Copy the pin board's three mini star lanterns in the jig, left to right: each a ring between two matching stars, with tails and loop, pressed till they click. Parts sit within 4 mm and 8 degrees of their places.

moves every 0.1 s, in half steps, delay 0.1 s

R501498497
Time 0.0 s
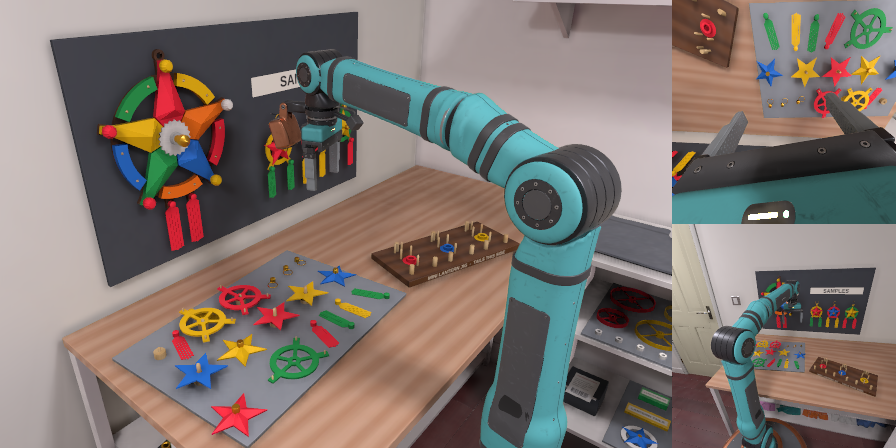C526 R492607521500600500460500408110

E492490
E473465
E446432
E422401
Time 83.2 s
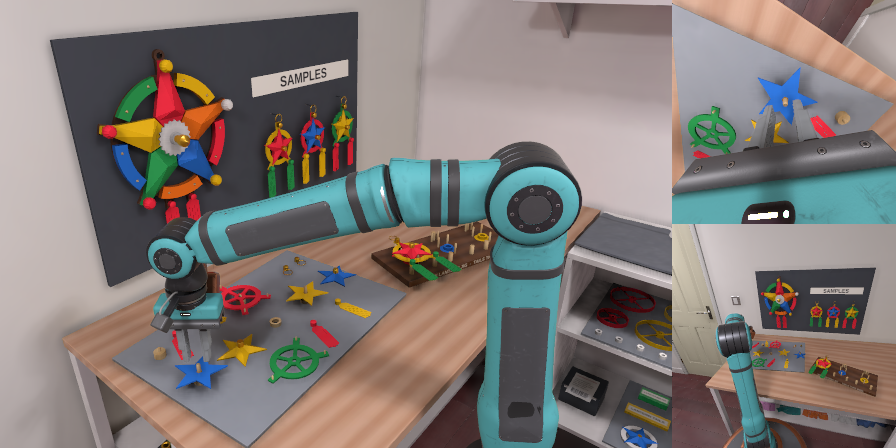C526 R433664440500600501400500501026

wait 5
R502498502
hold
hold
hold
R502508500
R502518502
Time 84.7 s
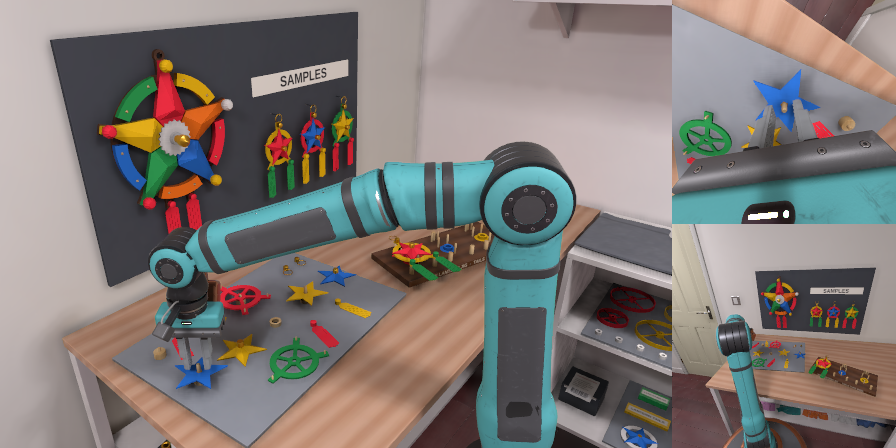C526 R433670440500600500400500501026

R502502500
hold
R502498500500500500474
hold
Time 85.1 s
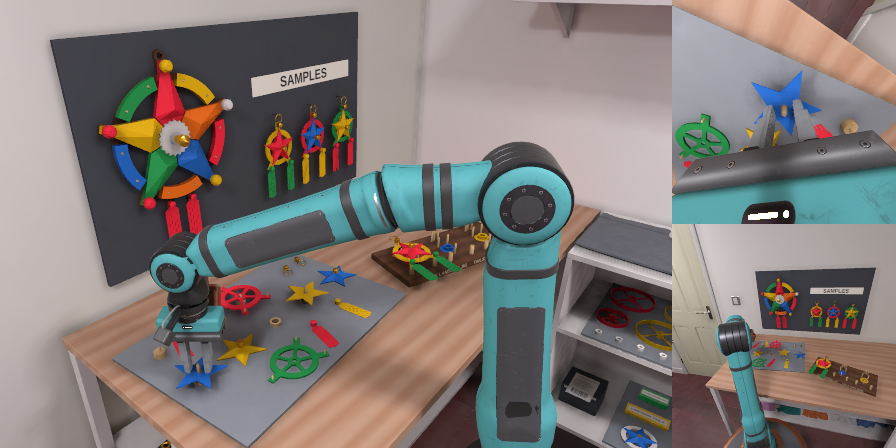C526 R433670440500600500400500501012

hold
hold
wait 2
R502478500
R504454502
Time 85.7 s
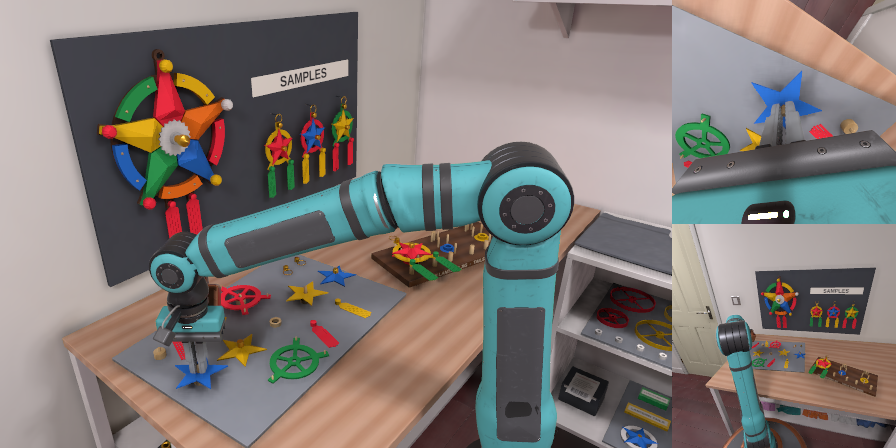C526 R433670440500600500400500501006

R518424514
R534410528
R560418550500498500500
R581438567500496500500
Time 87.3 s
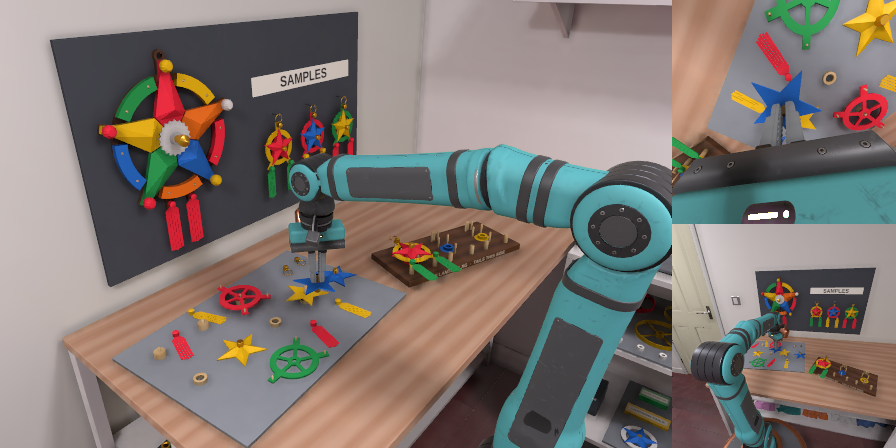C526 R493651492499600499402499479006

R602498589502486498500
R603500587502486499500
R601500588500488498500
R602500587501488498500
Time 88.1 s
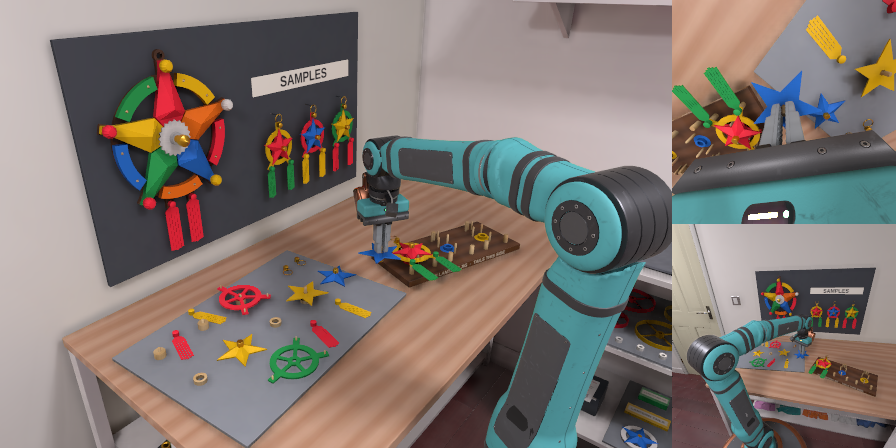C526 R532651525499600500407499463006

R603500589501488498500
R604500588501488498500
R604500588501486498500
R603498587502488496500
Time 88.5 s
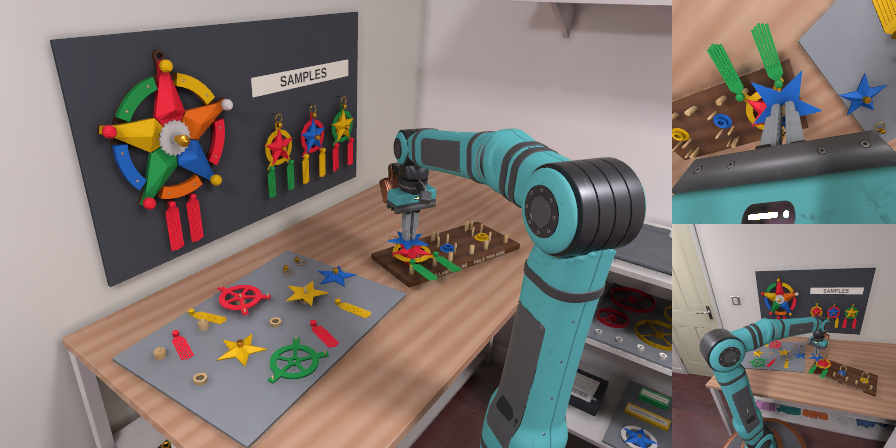C526 R548651540499600499410499457006

R602502587502488496500
R601504587501490498500
R595514582503492499500
R585524574501494498500
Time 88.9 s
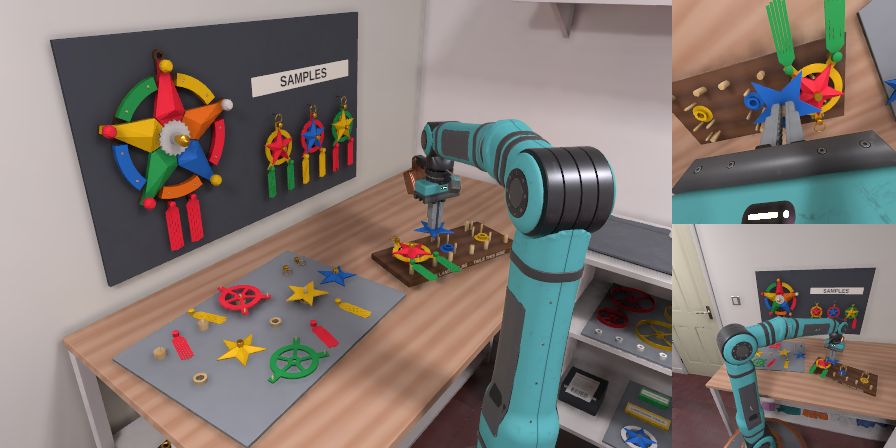C526 R566652555499600500413499451006

R564530554
R542534536
R522534518
R510532506
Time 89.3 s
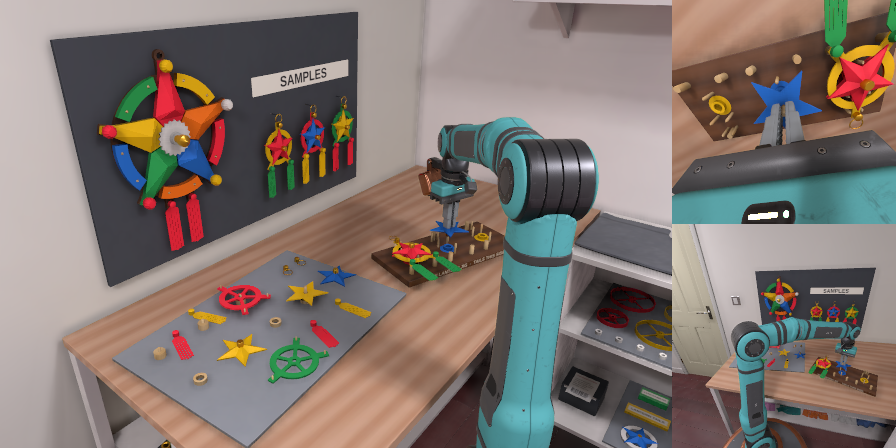C526 R575658563500600500414500450006

R504522500
hold
R501500498
hold
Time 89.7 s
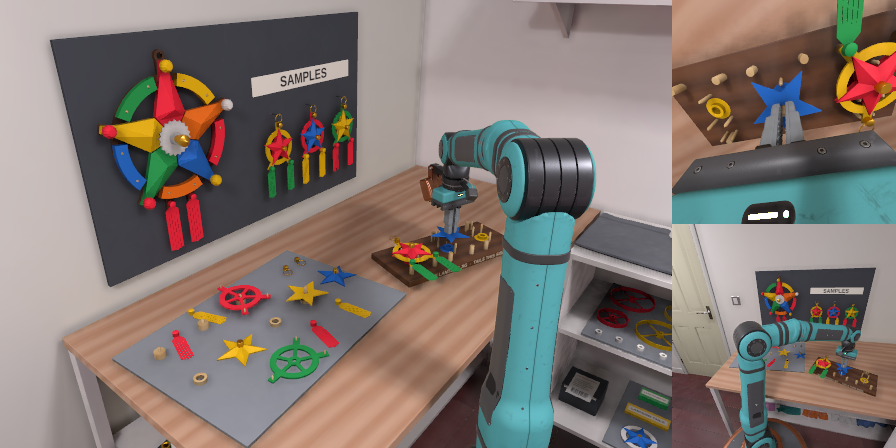C526 R576662564500600500414500450006

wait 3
R500496496
hold
hold
R499498497
hold
hold
R501502498
R502508497501500503500
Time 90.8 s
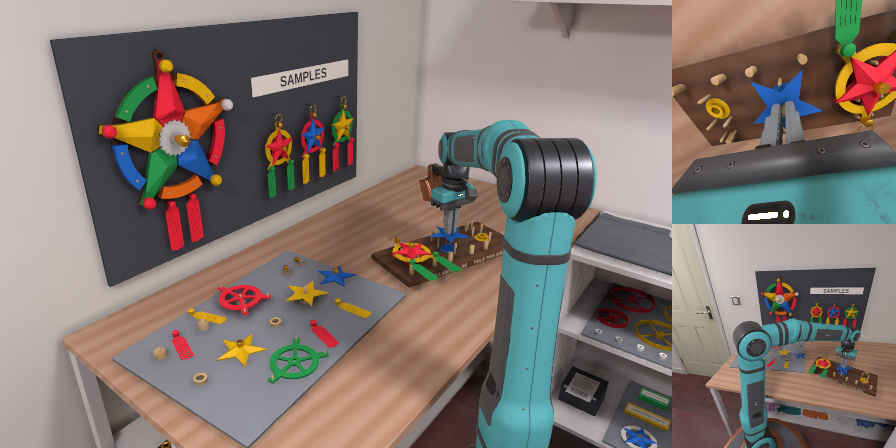C526 R576661563500600500414500450006

R502514497
R500514496
R499514497
R501514498
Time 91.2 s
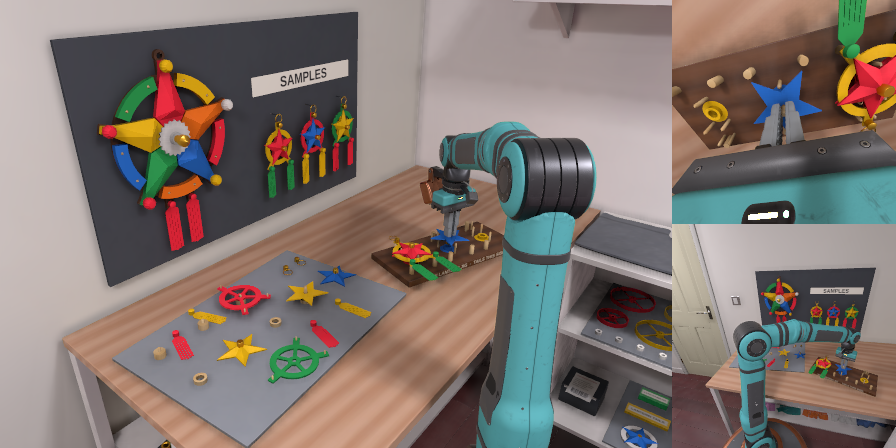C526 R576664563499600500414499450006

R501512498
R501510498
R499508497
R499506497
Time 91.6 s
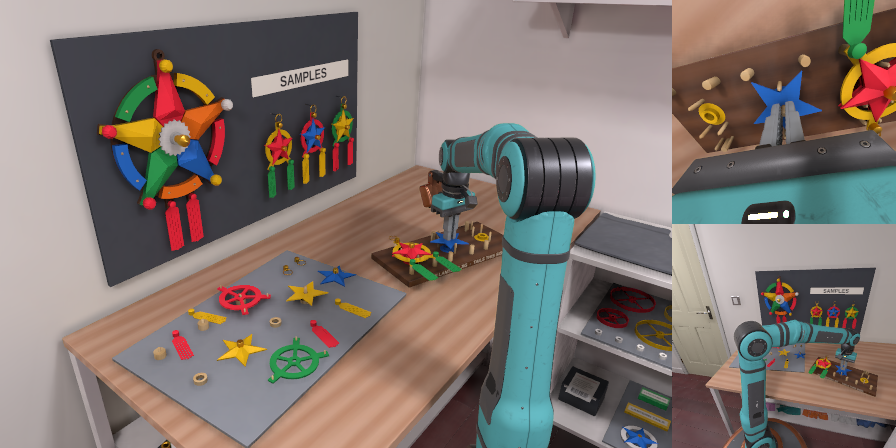C526 R576667563499600500414500450006

hold
hold
hold
R499498497500500500519
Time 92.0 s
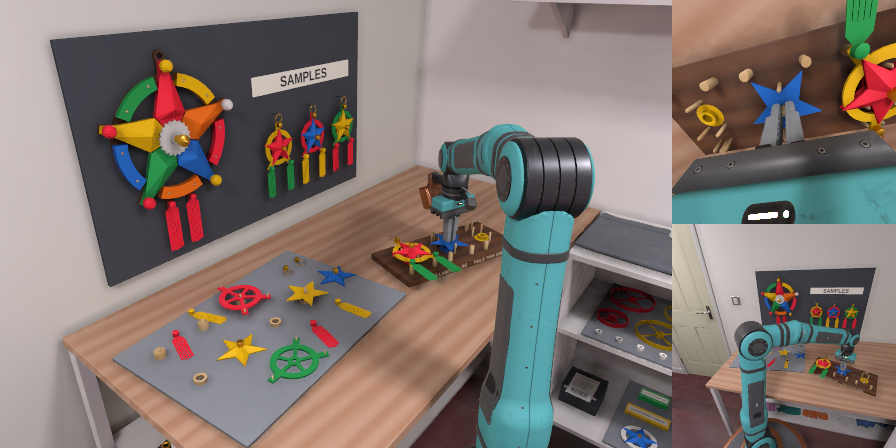C526 R576668563500600500414500450008

hold
R501498498
hold
hold
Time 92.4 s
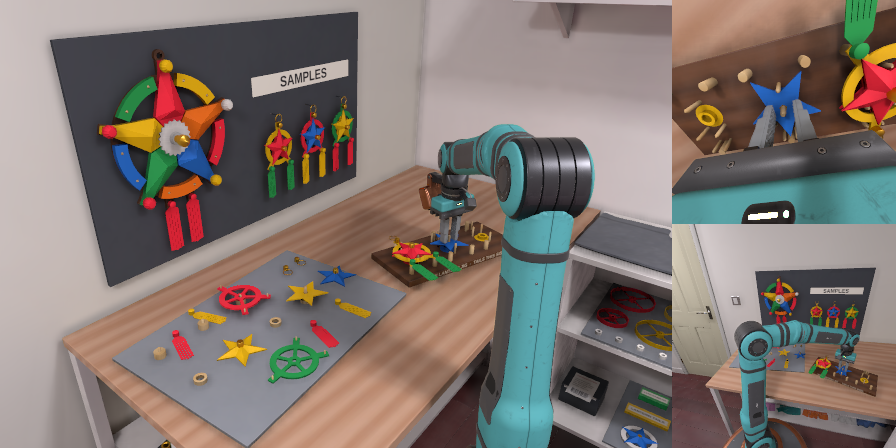C526 R575668563500600500414500450025

hold
R499478495
R491460492
R462446478500498500500
R431450464500494500500
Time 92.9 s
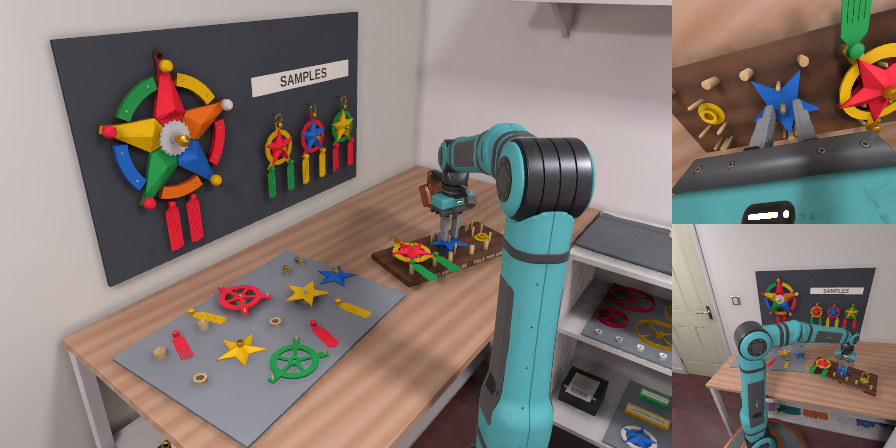C526 R573662562500600500414500449025

R402464449500486500500
R390478443500478500500
R385492439500472500500
R384496439499468502500
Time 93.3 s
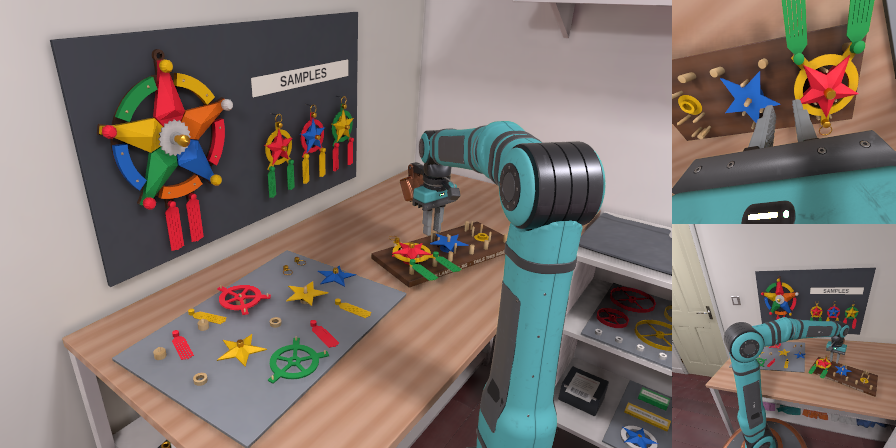C526 R557658554500600500419500441025

R383498439500466503500
R383498440500464503500
R382498438501464501500
R381498439500464500500
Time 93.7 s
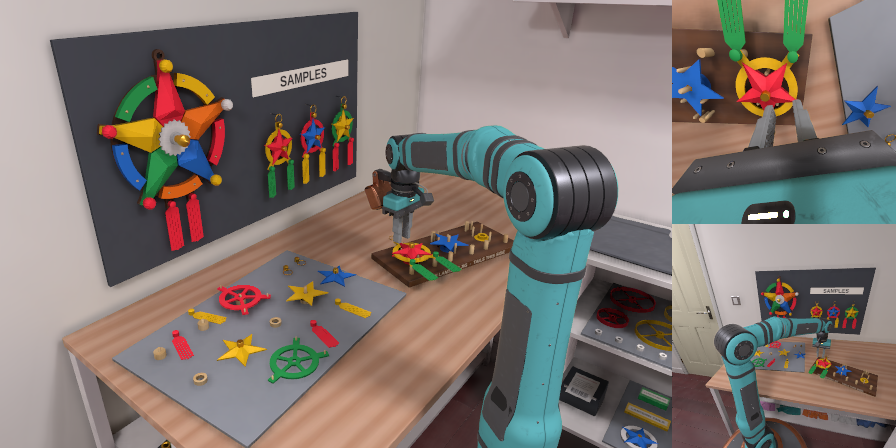C526 R535658543500600501433500425025

R382498440498464501500
R383498440498464501500
R383498439499464503500
R381498439499464503500
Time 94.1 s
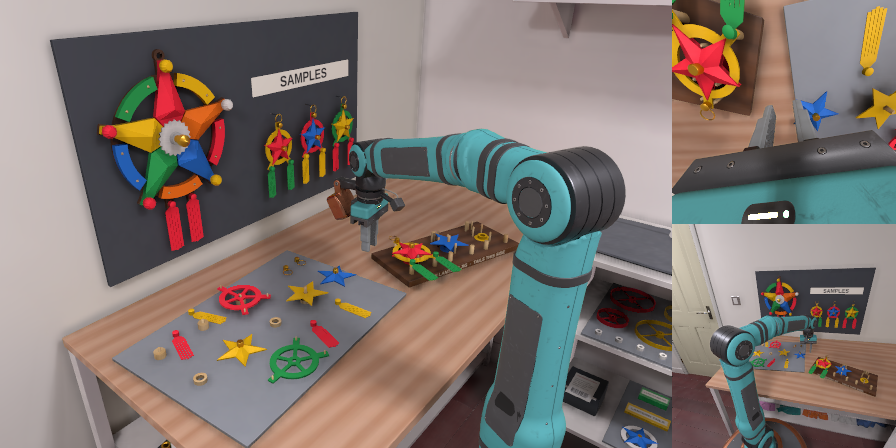C526 R514658533501600500452501412025

R381498439499464503500
R382498440498464501500
R381498440498466501500
R380500439498466501500
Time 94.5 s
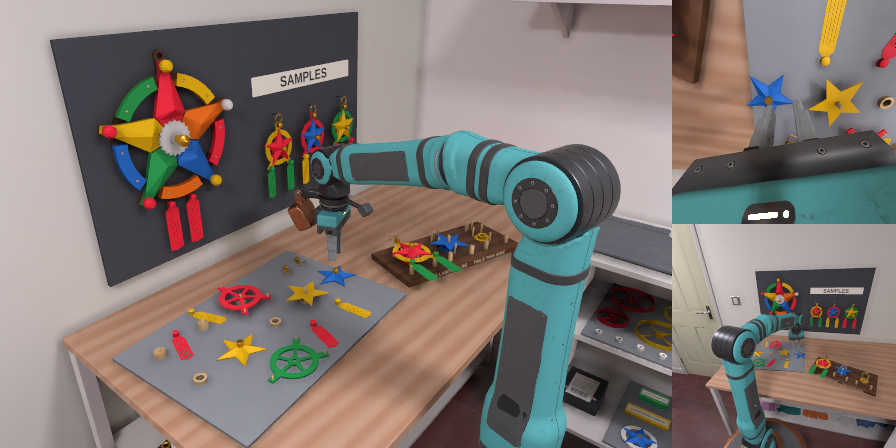C526 R489657521501600500476500403025

R382502439500466502500
R384504439500466502500
R391512444500474502500
R404524452498482502500
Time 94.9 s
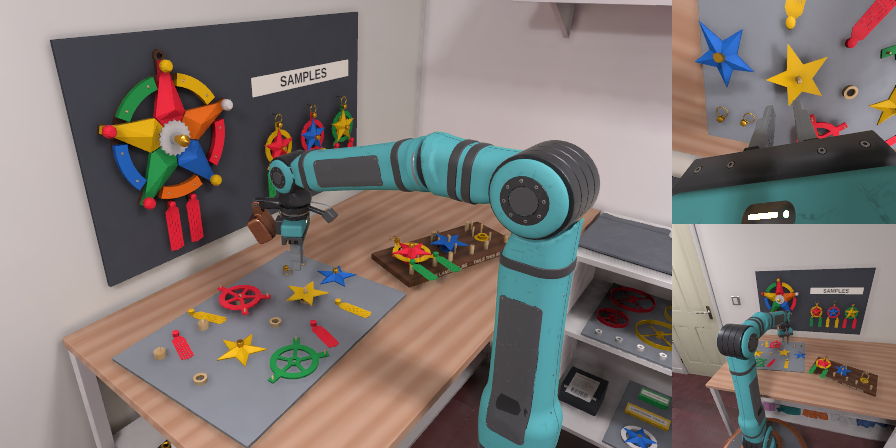C526 R471658511500600501494501400025

R428532463498490502500
R454536477
R476534488
R490532494
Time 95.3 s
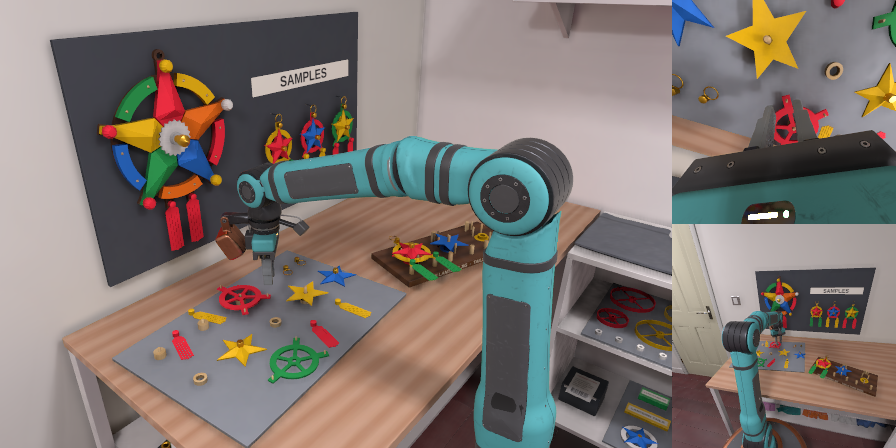C526 R458664505500600500500500400025

R496522498500498500500
hold
hold
R502496498
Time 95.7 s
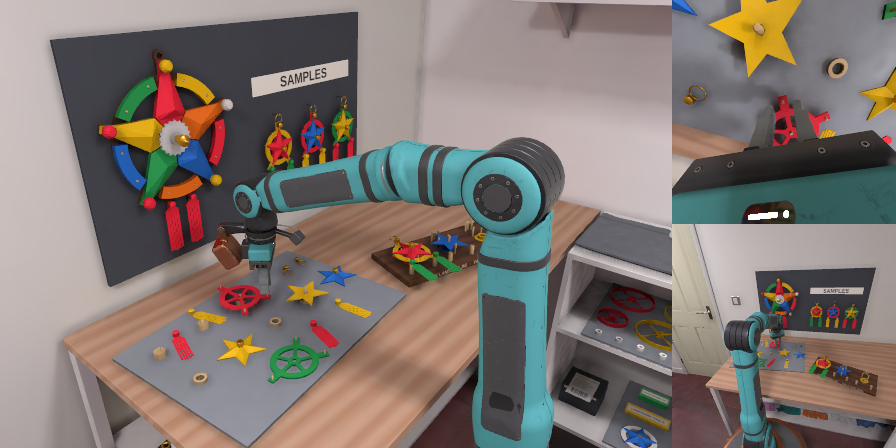C526 R457668505500600500501500400025

hold
hold
hold
R502510500
R504522502
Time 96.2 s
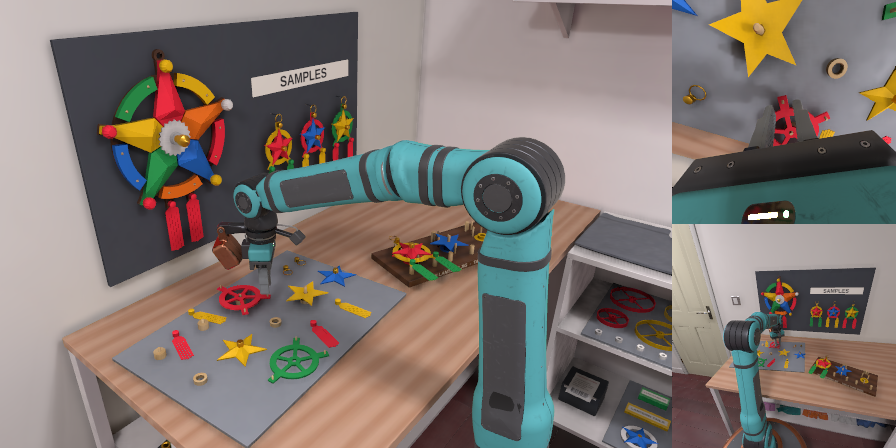C526 R457668505500600500501500400025

R504530502
R502530500
R502522498
hold
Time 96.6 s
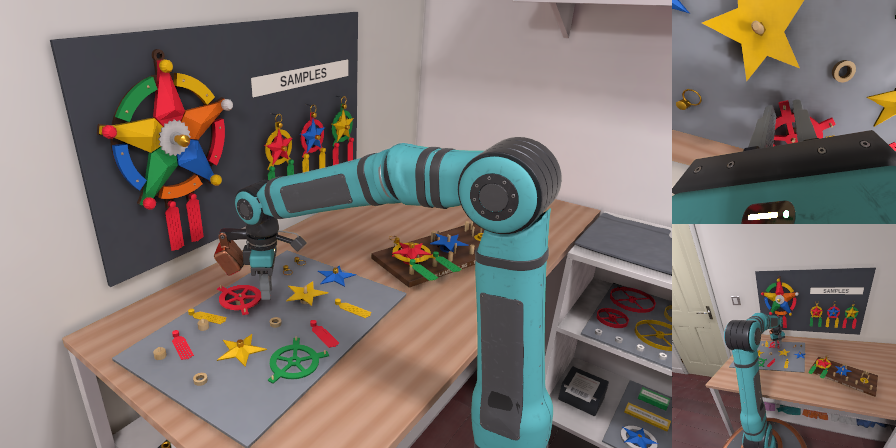C526 R457673505500600500501500400025

hold
hold
R500498498500500500484
hold
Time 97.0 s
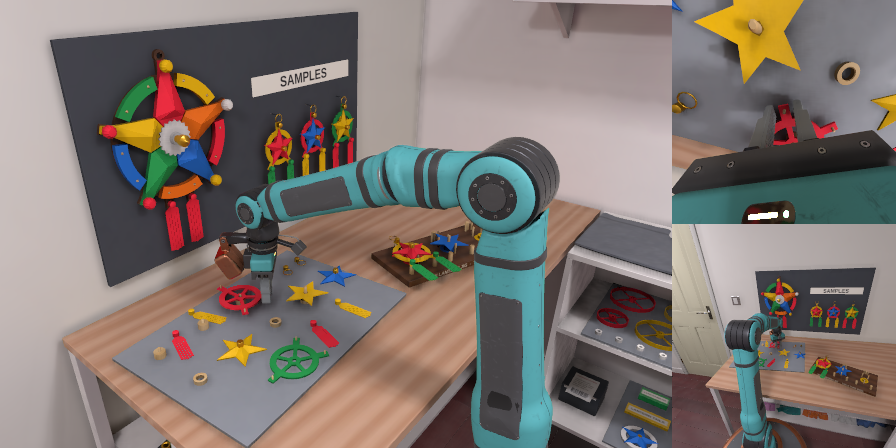C526 R458674505500600500501500400013

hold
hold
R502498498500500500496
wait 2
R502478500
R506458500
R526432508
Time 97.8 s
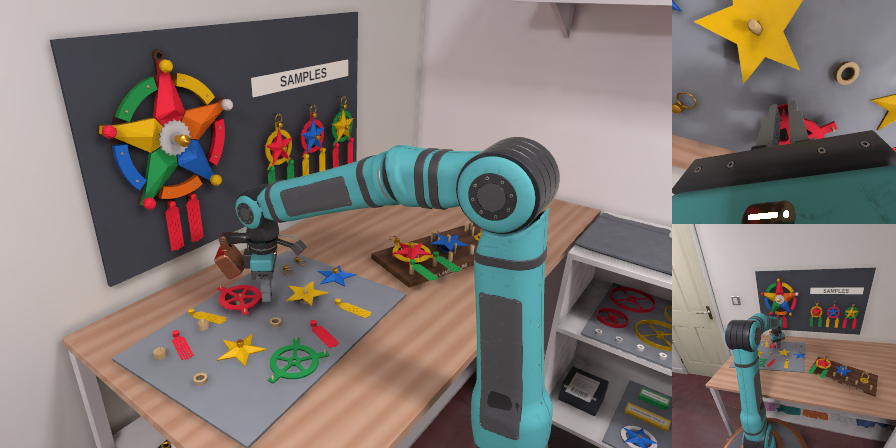C526 R458673505500600500501500400013

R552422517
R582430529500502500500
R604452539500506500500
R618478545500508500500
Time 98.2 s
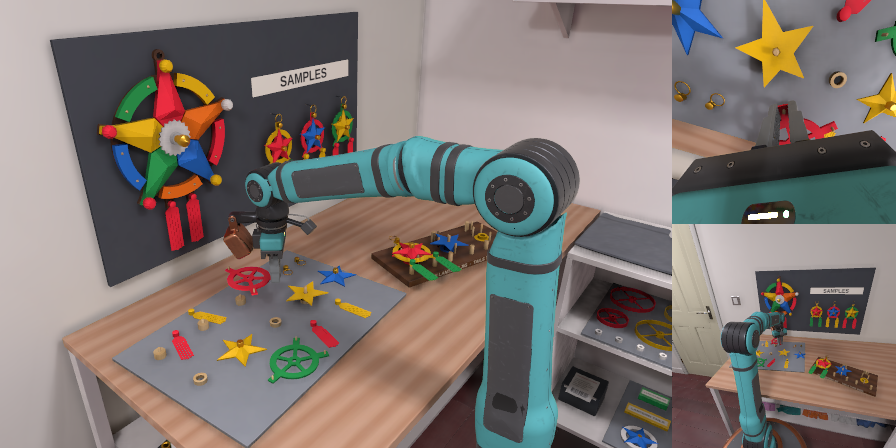C526 R470660510500600500500500400013

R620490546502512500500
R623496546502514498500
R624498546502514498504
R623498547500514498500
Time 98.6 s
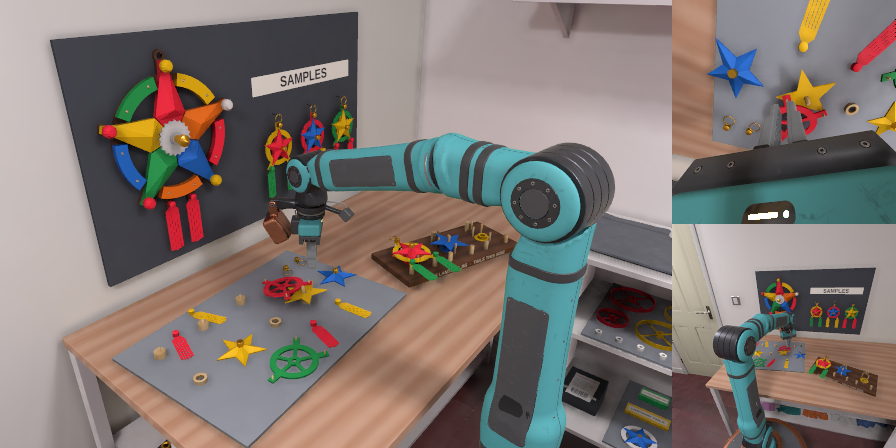C526 R490658518499600500493500400008

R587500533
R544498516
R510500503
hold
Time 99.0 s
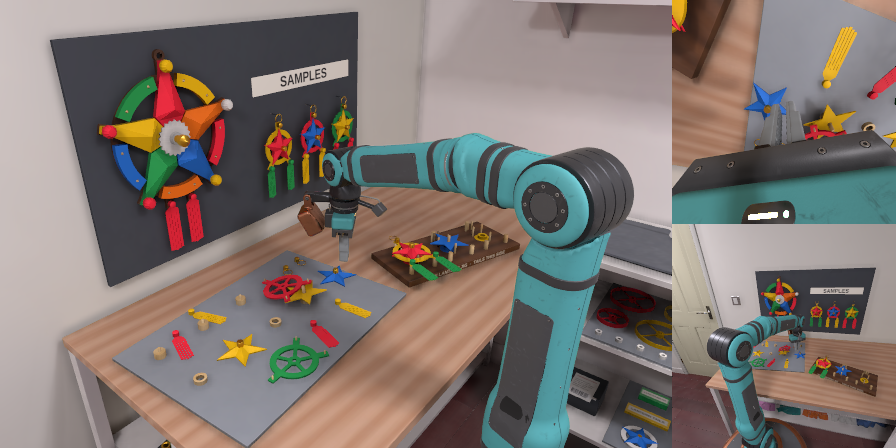C526 R503658523499600499488499401008

R502498498500500500518
R491496493500500498500
R474496489500498496500
R451498482501496488500
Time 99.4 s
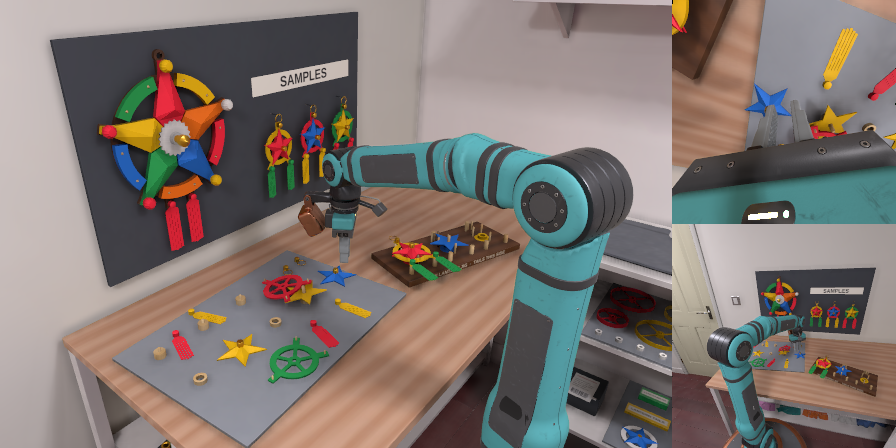C526 R503658523500600499488499401026

R430502474501494478500
R418504469501494470500
R416508468499492470500
R431510472498494476500
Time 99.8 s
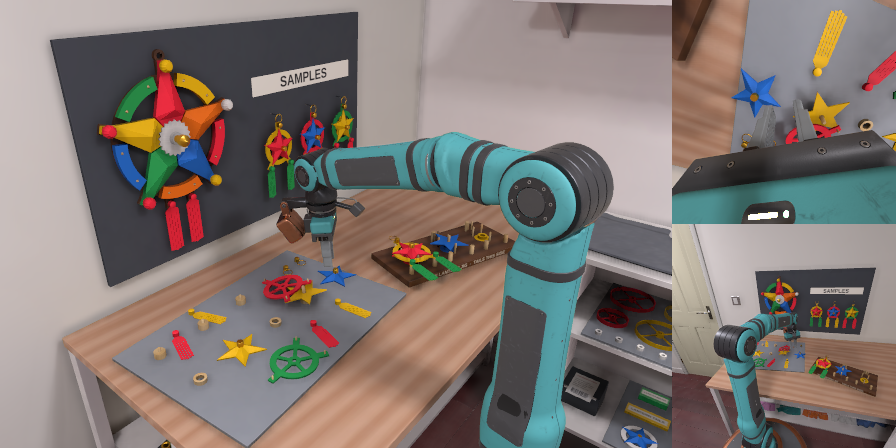C526 R490659519515599500491501400026

R448514478499496486500
R469518484
R481522491
R492520494500500500500
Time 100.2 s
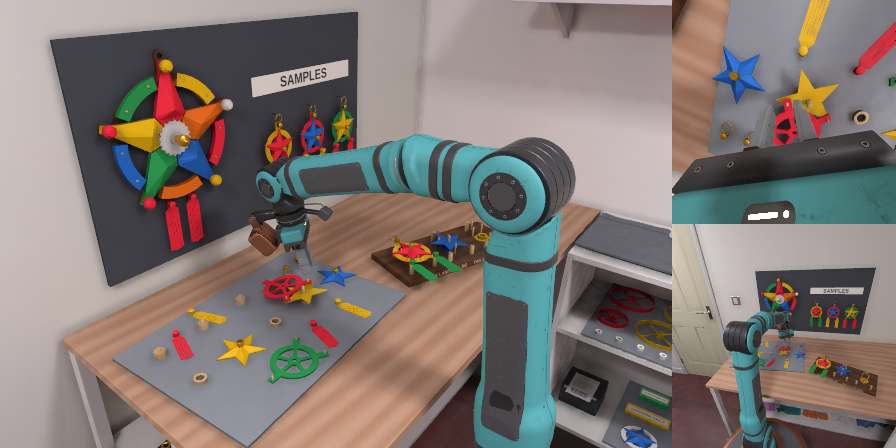C526 R481662515524597500494501400026

hold
hold
hold
R506506500
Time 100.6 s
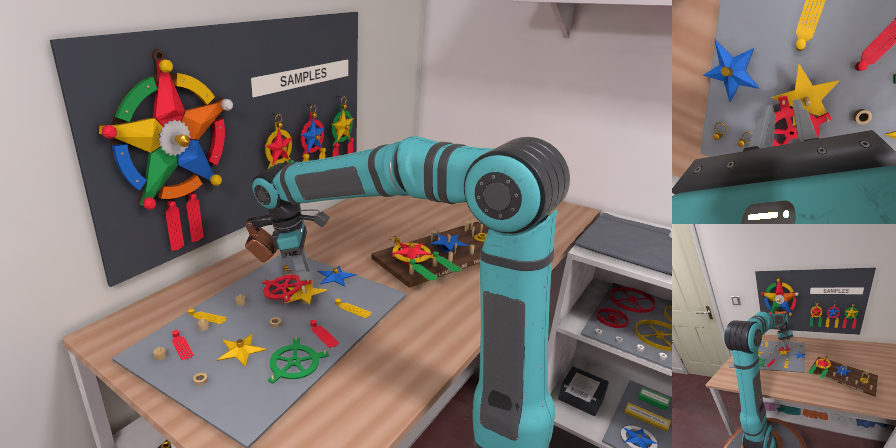C526 R480665515524597500494501400026

R508516500498500500500
R510524499
R508524500
R506518498
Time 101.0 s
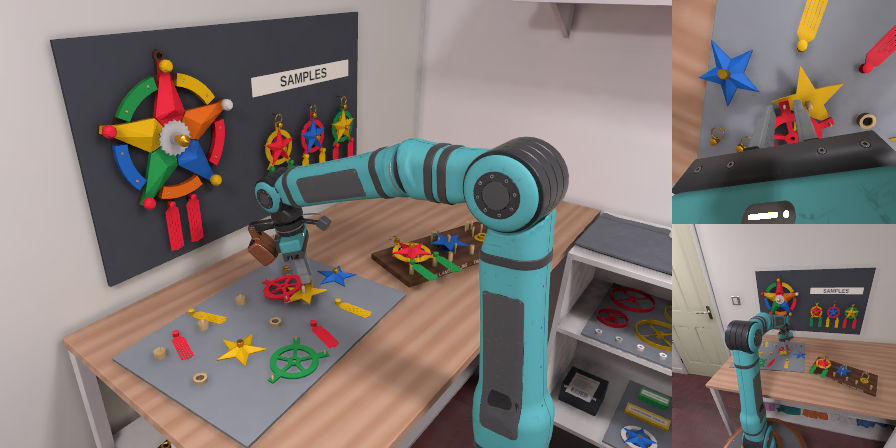C526 R481669515524597499494500400026

hold
R502502498
hold
R502498498500500500483
hold
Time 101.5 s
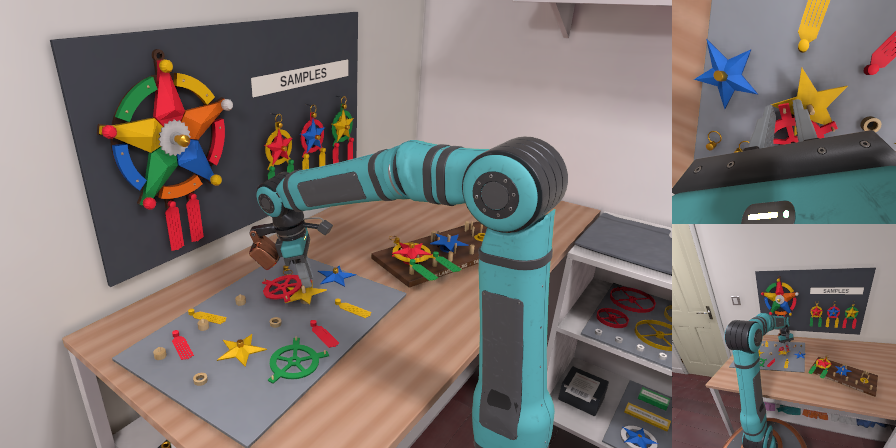C526 R481670515524597499494500400026

hold
hold
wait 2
R502478498
R506458502
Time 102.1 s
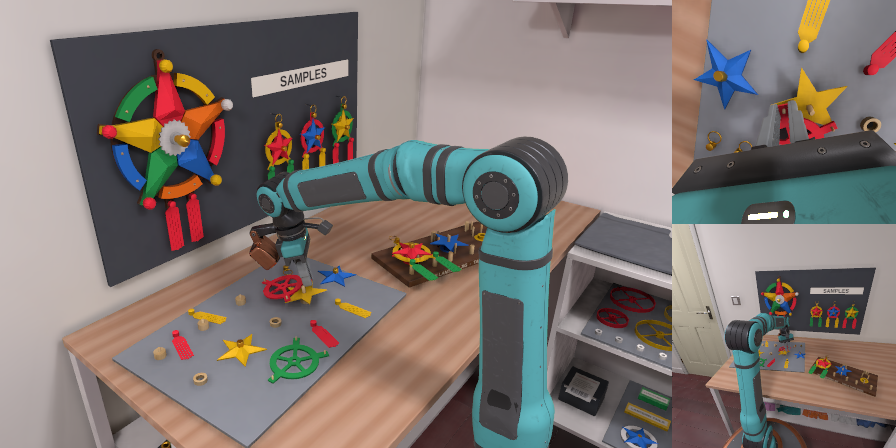C526 R482670515524597499494500400013

R531440510500502502500
R559440520502506504500
R590452532505514510500
R607470540505522514500
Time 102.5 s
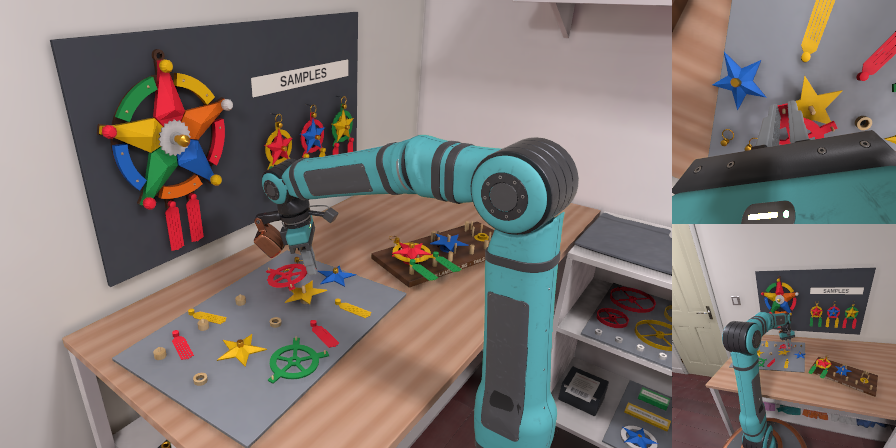C526 R488660518522598499492501400013

R615486543506526518500
R615494545506528517500
R616498544507528517500
R617500545506528515500
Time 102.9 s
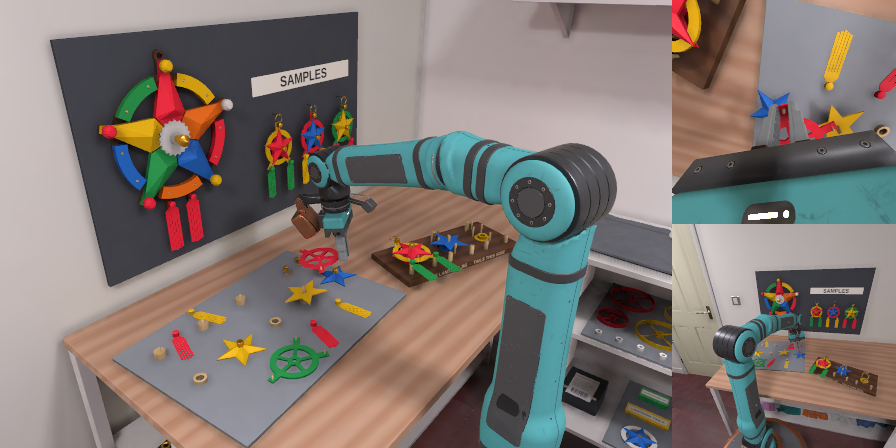C526 R511658527509600499473502404013

R618500544504526515500
R618498546502524514500
R619498545
R621498545502508504500
